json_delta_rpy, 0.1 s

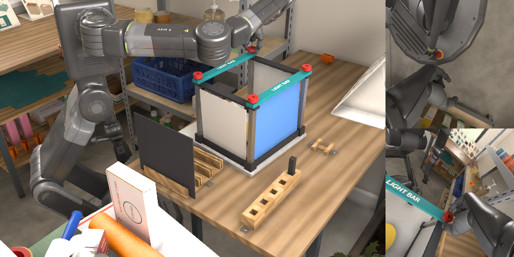R 522 -173 1068, 1 0 -100, -42 91 0, 15, tips 15 25 125, 15 67 126, 6 43 74, -10 40 66, -21 39 60. L 56 310 388, 14 72 -68, -8 69 72, 27, tips 15 -17 124, 15 -76 126, 7 -44 74, -10 -40 66, -21 -39 59. Base. Camera -68 -1364 1629, 24 79 -56, 95 -32 -5

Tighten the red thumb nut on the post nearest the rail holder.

{"right": {"position": {"x": -0.4, "y": -0.4, "z": 0.4}, "rotation": {"roll": -0.1, "pitch": 0.4, "yaw": -10.8}, "grip": 0.00, "thumb": {"thumb_x": -0.2, "thumb_y": 4.6, "thumb_z": -0.7}, "index": {"index_x": 0.1, "index_y": -4.5, "index_z": -0.9}, "ring": {"ring_x": 0.0, "ring_y": 0.0, "ring_z": -1.6}, "little": {"little_x": 0.0, "little_y": -0.1, "little_z": -1.5}}}
